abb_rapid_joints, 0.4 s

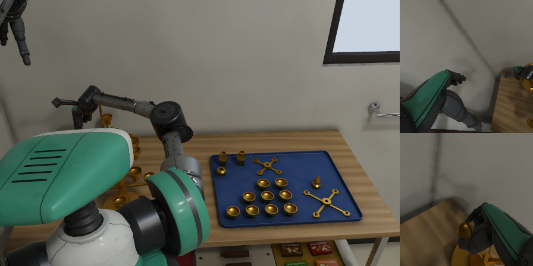R joints 113 28 -109 60 88 -49 48, 745 -166 132, 3 20 -98, 99 -14 0, 24, tips 14 20 124, 14 72 125, 7 45 63, -10 43 56, -22 41 51. L joints 156 -3 -80 41 83 -113 54, 478 -4 586, 11 3 -99, -95 -28 -12, 96, tips 15 12 123, 21 -106 124, 4 -106 125, -13 -107 122, -28 -104 102. Torso joints 187. Base. Camera -484 89 967, 68 -44 -58, -54 -84 1
T_ROB_R: MoveAbsJ [113.4,28.4,-109.4,59.5,88.2,-48.8,48.0], vmax, fine, tool0;
T_ROB_R: g_MoveTo 23.6;
T_ROB_R: Set_thumb [13.9,20.2,124.1];
T_ROB_R: Set_index [14.2,72.3,124.9];
T_ROB_R: Set_middle [6.6,45.1,62.5];
T_ROB_R: Set_ring [-9.9,42.8,56.2];
T_ROB_R: Set_little [-21.8,41.5,50.7];
T_ROB_L: MoveAbsJ [156.0,-2.9,-80.3,40.8,82.5,-112.9,54.2], vmax, fine, tool0;
T_ROB_L: g_MoveTo 96.0;
T_ROB_L: Set_thumb [15.1,12.0,123.1];
T_ROB_L: Set_index [21.1,-105.7,124.2];
T_ROB_L: Set_middle [4.0,-106.2,125.3];
T_ROB_L: Set_ring [-12.5,-106.9,121.6];
T_ROB_L: Set_little [-28.1,-104.4,102.2];
Set_torso [187.2];
Set_base [0.0,0.0,0.0];

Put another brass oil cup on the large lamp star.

T_ROB_R: MoveAbsJ [113.3,28.4,-109.4,59.5,88.2,-48.7,48.0], vmax, fine, tool0;
T_ROB_R: g_MoveTo 28.3;
T_ROB_R: Set_thumb [14.1,17.4,124.0];
T_ROB_R: Set_index [14.1,75.9,125.0];
T_ROB_R: Set_middle [6.7,45.1,62.4];
T_ROB_R: Set_ring [-10.0,43.1,56.1];
T_ROB_R: Set_little [-21.5,41.5,50.6];
Set_base [0.0,0.2,0.0];
